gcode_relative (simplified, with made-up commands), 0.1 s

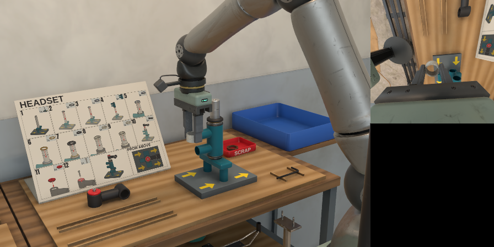R 513 96 205, 0 0 -100, 100 0 0, 35. Camera -395 664 581, 82 -49 -30, -52 -85 -3

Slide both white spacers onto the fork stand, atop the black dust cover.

G91 G1 X9.9 Y-16.2 Z18.5 A0.0 B0.0 C0.0 S24.7
